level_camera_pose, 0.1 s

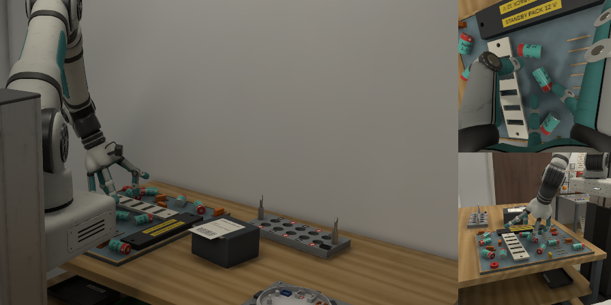R -256 570 1667, 46 88 -10, -86 47 19, 62, tips 0 -39 147, 111 -36 131, 22 31 147, -23 31 146, -111 -36 131. Base. Camera 644, 1 26 97, 100 -4 0
R436643667546588490414547519062t500500500i500500500m500500500r500500500l500500500 B500500500

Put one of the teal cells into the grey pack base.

R436645666546588490414547519062i502500498l497499497
